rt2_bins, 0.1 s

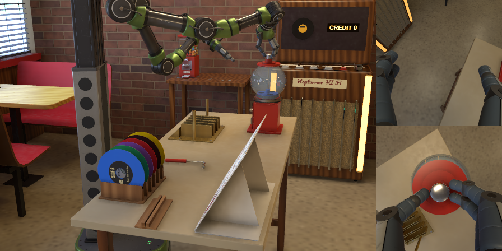R 759 62 388, 22 26 -94, 76 -65 0, 31, tips 0 -24 145, 12 24 146, -12 23 146. L 599 503 312, 74 10 -67, 14 -99 0, 126, tips 0 74 145, 12 -72 147, -12 -72 147. Base. Camera 420 -2177 690, -3 96 -28, 100 2 -2

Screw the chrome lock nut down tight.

0 128 128 128 128 128 128 191 128 128 128 128 128 128 128 128 128 128 128 128 128 128 128 0 128 128 128 128 128 128 128 128 128 128 128 128
